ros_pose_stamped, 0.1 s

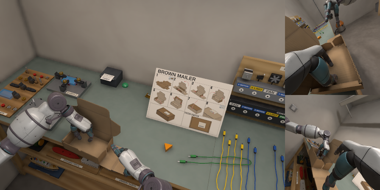R 671 -175 110, 34 56 -76, 39 65 65, 81, tips 22 -11 153, 21 128 153, 8 54 93. L 760 84 23, -1 -1 -100, -19 98 0, 19, tips 21 -31 152, 22 -87 154, 8 -54 82. Base. Camera 195 -451 1009, 69 26 -68, 38 -92 3
right_pose: {position: {x: 0.6715, y: -0.1748, z: 0.1103}, orientation: {x: 0.252, y: 0.903, z: 0.334, w: 0.094}}
right_gripper: {position: 0.0812}
right_thumb: {thumb_x: 0.0216, thumb_y: -0.0105, thumb_z: 0.1526}
right_index: {index_x: 0.0215, index_y: 0.1280, index_z: 0.1533}
right_middle: {middle_x: 0.0083, middle_y: 0.0542, middle_z: 0.0932}
left_pose: {position: {x: 0.7600, y: 0.0844, z: 0.0227}, orientation: {x: 0.093, y: -0.996, z: 0.002, w: 0.007}}
left_gripper: {position: 0.0190}
left_thumb: {thumb_x: 0.0215, thumb_y: -0.0313, thumb_z: 0.1525}
left_index: {index_x: 0.0224, index_y: -0.0869, index_z: 0.1539}
left_middle: {middle_x: 0.0085, middle_y: -0.0544, middle_z: 0.0823}
base: {forward: 0.0000, left: 0.0000, turn_left: 0.000}

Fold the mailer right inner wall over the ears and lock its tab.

right_pose: {position: {x: 0.6721, y: -0.1915, z: 0.0591}, orientation: {x: 0.251, y: 0.899, z: 0.346, w: 0.097}}
right_gripper: {position: 0.0665}
right_thumb: {thumb_x: 0.0216, thumb_y: 0.0010, thumb_z: 0.1531}
right_index: {index_x: 0.0215, index_y: 0.1179, index_z: 0.1548}
right_middle: {middle_x: 0.0083, middle_y: 0.0542, middle_z: 0.0930}
left_pose: {position: {x: 0.7600, y: 0.0866, z: 0.0077}, orientation: {x: 0.093, y: -0.996, z: -0.004, w: 0.010}}
left_gripper: {position: 0.0204}
left_thumb: {thumb_x: 0.0215, thumb_y: -0.0293, thumb_z: 0.1525}
left_index: {index_x: 0.0224, index_y: -0.0864, index_z: 0.1543}
left_middle: {middle_x: 0.0085, middle_y: -0.0544, middle_z: 0.0864}
base: {forward: -0.0001, left: 0.0000, turn_left: 0.000}
